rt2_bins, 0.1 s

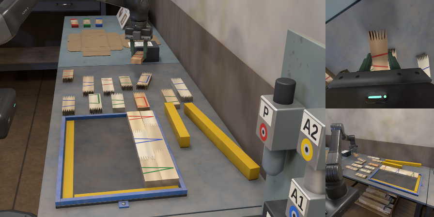R 661 344 91, 0 0 -100, 94 -34 0, 42. Base. Camera 447 -1388 619, 17 90 -41, 98 -17 2

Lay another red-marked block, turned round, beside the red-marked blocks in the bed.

0 123 107 128 128 128 98 181 128 128 128
